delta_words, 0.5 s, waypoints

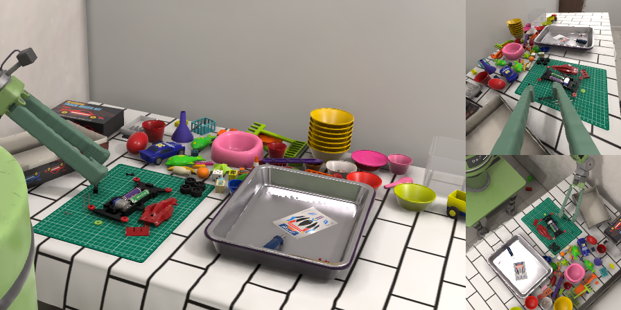R -232 547 1126, 74 67 9, 12 0 -99, 53. Camera 602, 2 42 91, 100 -5 0

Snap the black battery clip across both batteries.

R down 27 tipaway 0
